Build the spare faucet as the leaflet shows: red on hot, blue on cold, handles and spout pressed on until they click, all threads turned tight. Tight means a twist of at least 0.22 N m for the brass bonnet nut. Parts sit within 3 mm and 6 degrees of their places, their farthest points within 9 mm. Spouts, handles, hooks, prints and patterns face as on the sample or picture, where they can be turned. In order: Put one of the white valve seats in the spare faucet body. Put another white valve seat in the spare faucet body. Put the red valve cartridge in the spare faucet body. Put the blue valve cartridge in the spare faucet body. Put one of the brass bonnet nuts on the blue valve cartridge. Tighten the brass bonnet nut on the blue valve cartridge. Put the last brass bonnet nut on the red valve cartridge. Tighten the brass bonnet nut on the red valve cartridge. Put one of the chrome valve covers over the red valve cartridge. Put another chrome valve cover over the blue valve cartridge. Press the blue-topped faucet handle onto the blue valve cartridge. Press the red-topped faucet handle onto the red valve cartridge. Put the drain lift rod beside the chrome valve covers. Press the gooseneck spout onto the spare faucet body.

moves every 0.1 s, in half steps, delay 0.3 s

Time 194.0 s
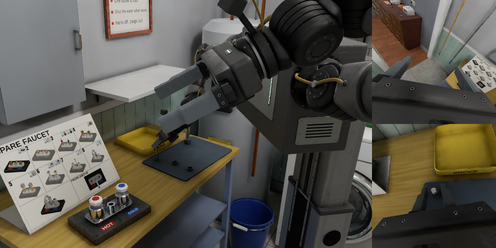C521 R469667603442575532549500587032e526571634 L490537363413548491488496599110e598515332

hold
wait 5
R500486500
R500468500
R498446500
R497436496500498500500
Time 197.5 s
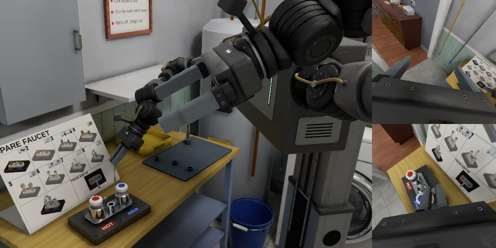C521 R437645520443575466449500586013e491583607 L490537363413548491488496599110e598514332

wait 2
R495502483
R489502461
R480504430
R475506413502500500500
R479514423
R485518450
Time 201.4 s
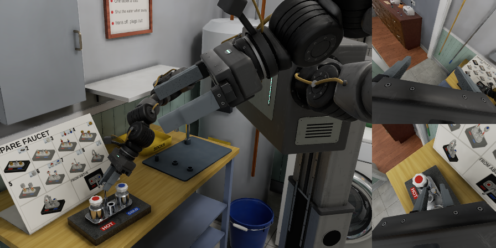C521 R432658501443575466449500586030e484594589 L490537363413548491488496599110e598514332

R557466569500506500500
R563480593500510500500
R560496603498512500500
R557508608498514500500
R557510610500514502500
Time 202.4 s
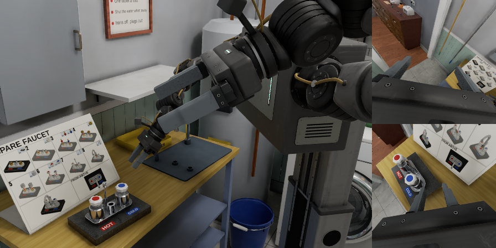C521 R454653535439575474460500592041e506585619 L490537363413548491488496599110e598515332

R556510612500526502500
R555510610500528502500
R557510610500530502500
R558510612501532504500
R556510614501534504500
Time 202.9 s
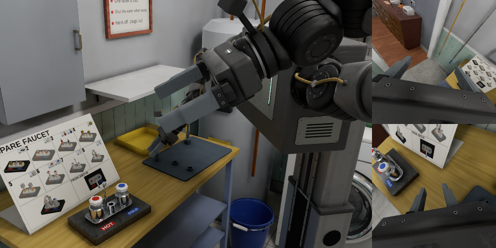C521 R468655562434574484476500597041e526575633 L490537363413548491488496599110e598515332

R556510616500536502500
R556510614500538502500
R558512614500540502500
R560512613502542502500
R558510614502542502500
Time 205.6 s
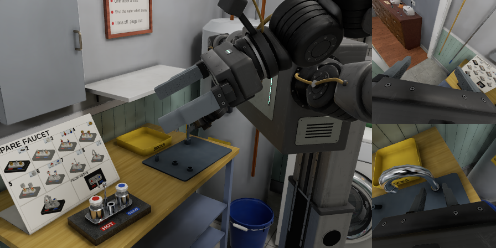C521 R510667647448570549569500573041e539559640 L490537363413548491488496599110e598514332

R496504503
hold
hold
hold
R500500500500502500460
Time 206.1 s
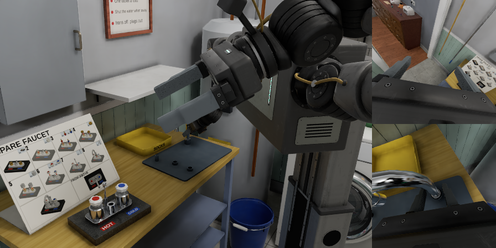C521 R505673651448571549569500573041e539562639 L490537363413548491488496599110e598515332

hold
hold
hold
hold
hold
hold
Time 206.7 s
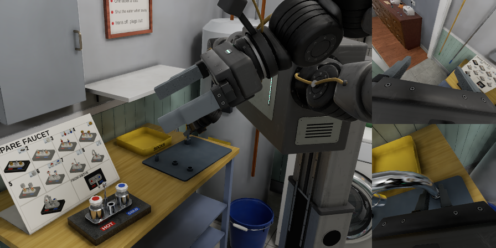C521 R505673651449571549569500572019e539562639 L490537363413548491488496599110e598514332

hold
R500488500
R500474500
R500456500
R499448494500498500500
R491450471500490500500
R482462442500482500500
R471476412500474500500
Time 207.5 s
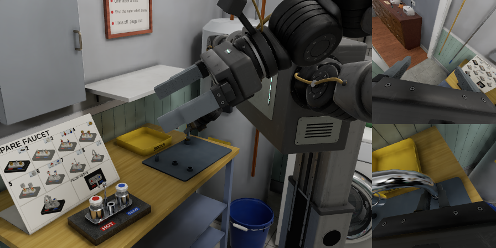C521 R505669651449571549569500572018e538558640 L490537363413548491488496599110e598514332

R463486393500468502500
R459492381498462502500
R461494381498460502500
R461492379498460502500
R461492381500460502500e491540493
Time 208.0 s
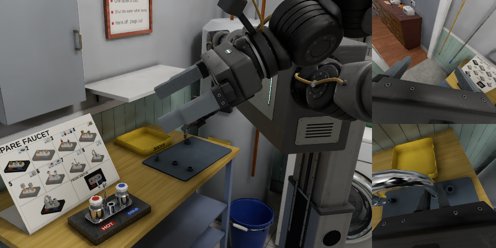C521 R500660636442571540557499582018e538556640 L490537363413548491488496599110e598514332

R461492379500460500500
R461492379500458500500
R465492380498460500500
R465492380498460500500
R467492380498462500500
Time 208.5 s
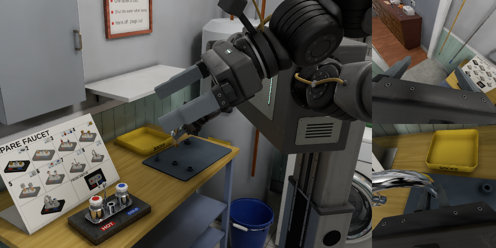C521 R490659606432571519527500596018e537566638 L490537363413548491488496599110e598514332

R467492378500464500500
R467492380498466500500
R465492380498468500500
R466492384498468500500
R468492384500470500500
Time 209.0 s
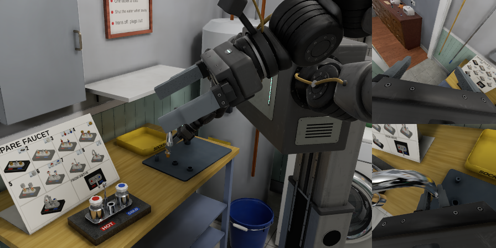C521 R482657577429571496494500600018e534576635 L490537363413548491488496599110e598514332

R470492381500472500500e447544460
R469492379498474498500
R468492382498474498500
R468492384500476498500
R468492384500476500500
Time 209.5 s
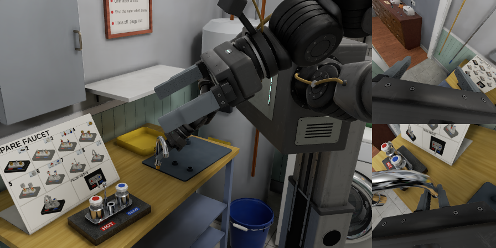C521 R472655545433570476466500594018e522590625 L490537363413548491488496599110e598514332

R466492386498476500500
R463494389498476500500
R457498390500474498500e406494423
R450504395500474498500e411490420
R446506408500476498500e426488425
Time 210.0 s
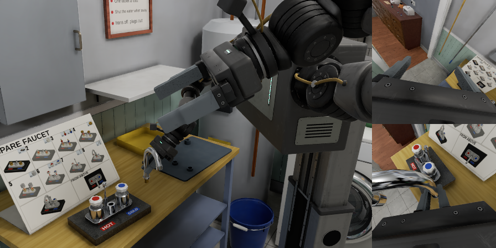C521 R465654519439570464449500586018e507595613 L490537363413548491488496599110e598514332

R454508431500480498500
R466504457500486500500
R482502481
hold
hold
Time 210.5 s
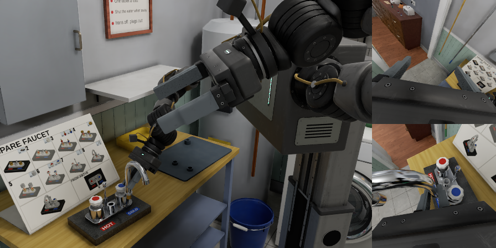C521 R452655495448571453433500574018e488594595 L490538362413548491488496599110e598514332

hold
hold
hold
hold
hold
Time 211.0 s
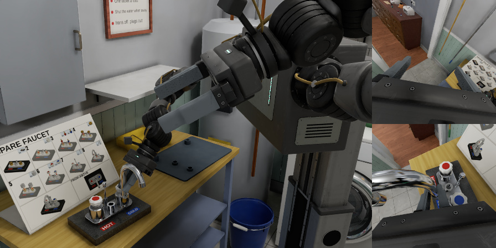C521 R450655492449571451431500572018e486594593 L490537363413548491488496599110e598515332

R489500504
R475502508
R452504514500498500500
R438506519
R446512517
R469516509
R489516504
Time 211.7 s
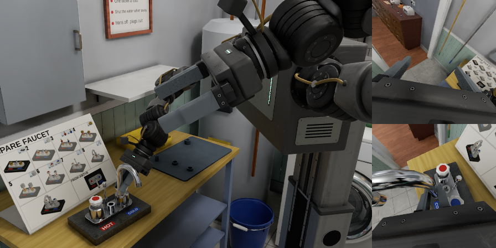C521 R445656494449571451431500572018e485593593 L490537363413548491488496599110e598515332

R498512500
R500510500
R502508500
R500508500
R502510500
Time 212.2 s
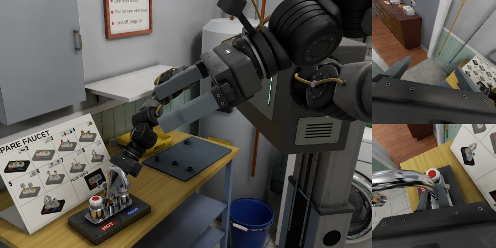C521 R438659496449571451430500572018e485592592 L490537363413548491488496599110e598515332

R500510500
R500510500
hold
hold
R500498500
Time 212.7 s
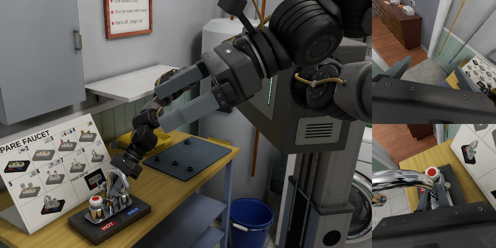C521 R438661496449571451430500572018e486594592 L490537363413548491488496599110e598514332

hold
hold
R500506500
R500514500
R500520500
R500520500500500498500
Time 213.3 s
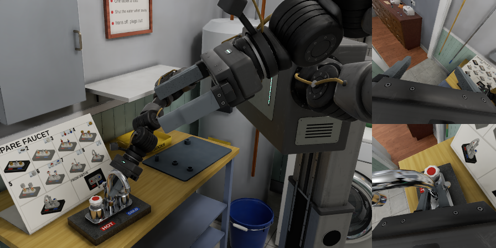C521 R438663496449571451430500572018e486594592 L490537363413548491488496599110e598515332

R500522500502500498500
R502528500503500495500
R502536500
R502540500
hold
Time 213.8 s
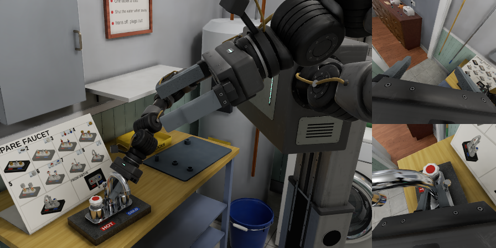C521 R438665496449571451431500572018e486596591 L491537363413548491488496599110e598514332

hold
hold
R500526500503498495500
R500514500502498498500
R500502500
R500494500
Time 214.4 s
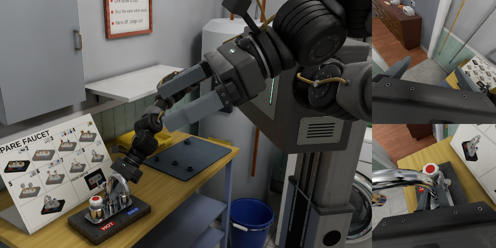C521 R438665496449570451431500572018e487596591 L491537363413548491488496599110e598515332

R500492498500498498500
hold
hold
hold
hold
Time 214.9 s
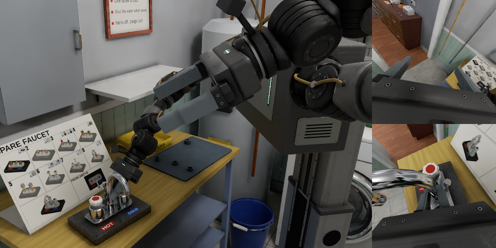C521 R438665496449571451430500572018e486596591 L490537363413548491488496599110e598515332

R500494500500500500510
R500494500500500500508
hold
R502502502
hold
hold
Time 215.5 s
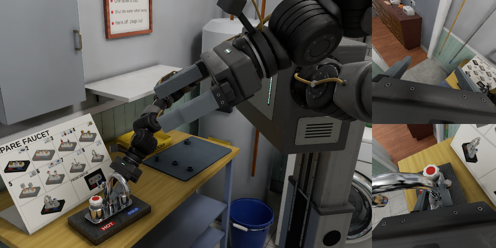C521 R437664496449570450430500572028e486595591 L490537363413548491488496599110e598514332

hold
hold
R510488509
R521472519
R537448536
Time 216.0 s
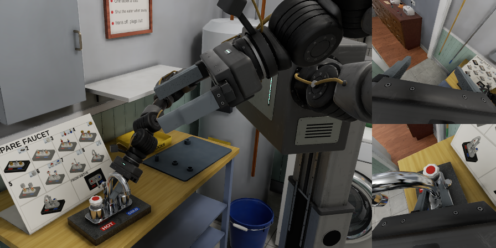C521 R438664496449571451430500572026e486595591 L490537363413548491488496599110e598515332

R551430550
R558418557e520442572
R558418557
R546436545
R532456531
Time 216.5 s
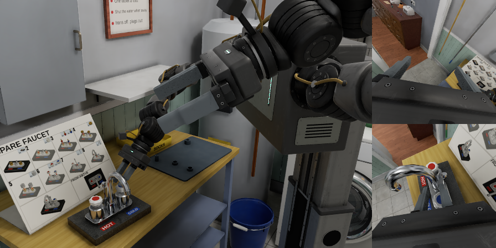C521 R446653503449571451430500572026e489590600 L490537363413548491488496599110e598515332

R517478515
hold
hold
hold
hold
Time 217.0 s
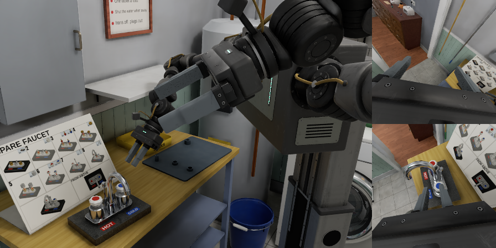C521 R454641512449571451430500572026e493580611 L490537363413548491488496599110e598515332

hold
hold
hold
hold
hold
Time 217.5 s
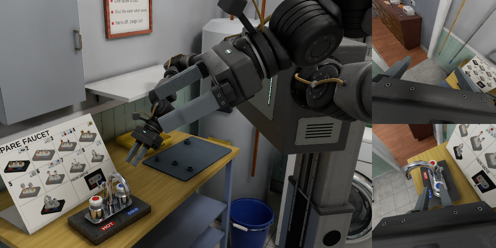C521 R454641512449571451430500572026e493580611 L490537363413548491488496599110e598515332

hold
hold
hold
hold
hold
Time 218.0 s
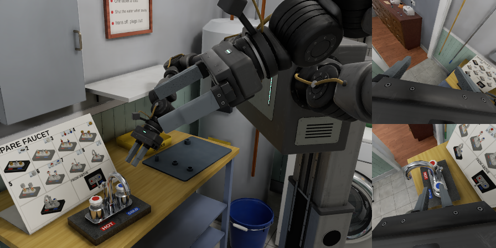C521 R454641512449571451430500572026e493580611 L490537363413548491488496599110e598515332

done
